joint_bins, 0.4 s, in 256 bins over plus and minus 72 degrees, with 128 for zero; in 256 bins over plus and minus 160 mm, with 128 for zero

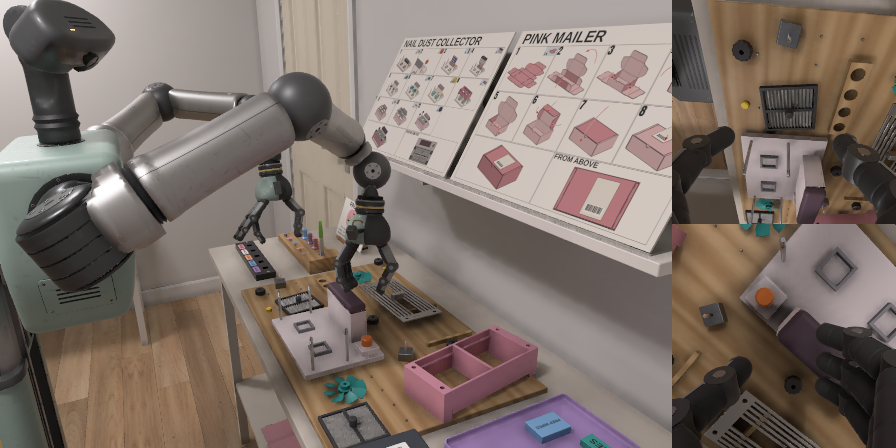R joints 116 -4 -128 71 -74 43 20, 560 -48 146, -17 -16 -97, -72 69 1, 47, tips 0 -34 145, 23 32 147, 0 32 147, -23 31 146. L joints 123 59 -117 117 -72 23 -32, 471 258 174, 0 -24 -97, 100 -1 0, 74, tips 0 47 145, 23 -102 129, 0 -45 147, -23 -103 129. Torso joints 662. Base. Camera 145 -936 614, 35 88 -32, 92 -39 -4

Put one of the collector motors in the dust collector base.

123 154 139 139 132 111 192 96 128 128 128 128 128 128 128 128 128 128 128 128 128 128 128 128 128 128 128 151 128 128 128 128 128 128 128 128 128 128 128 128 128 128 128 128
